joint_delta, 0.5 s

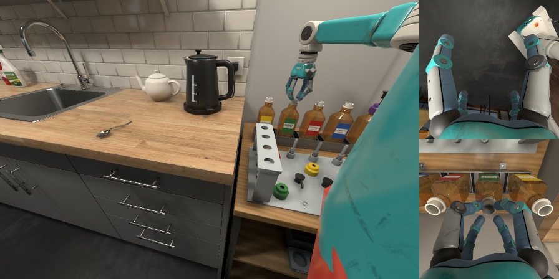R joints 5 76 5 58 73 -90 -15, 298 -760 226, 0 -1 -100, 96 -27 0, 27, tips 0 -20 123, 20 0 123, 0 20 123, -20 0 123. L joints 66 59 -59 89 -96 92 -48, 507 315 290, 0 0 -100, 0 -100 0, 126, tips 0 73 123, 73 0 123, 0 -73 123, -73 0 123. Torso joints 560. Base. Head -47 33. Camera 137 -65 414, 57 -61 -54, -73 -68 0

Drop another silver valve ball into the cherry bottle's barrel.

R432512567568512476530502t500499500i501500500m500501500r499500500 L499501500502500499501500 B500500500
